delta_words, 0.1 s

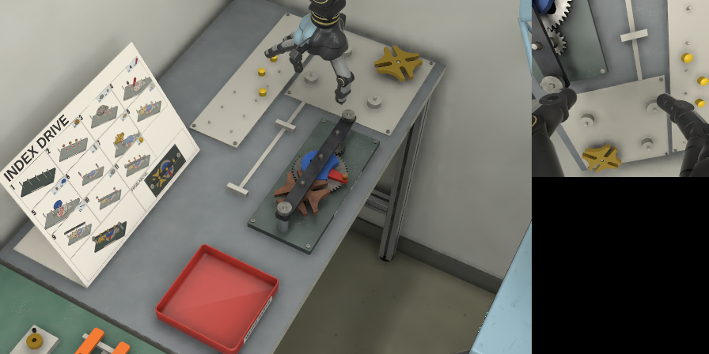R 120 1257 1310, -3 100 4, -71 -4 70, 105, tips 0 -69 176, 30 124 157, 0 59 178, -30 125 157. Base. Camera 1371, 0 78 63, 100 0 0

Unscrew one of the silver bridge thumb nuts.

R right 33 up 5 near 35 tipnear 1 cw 6 tipright 1 close 18t500509500i500500500m500489500r500499500 B500500500
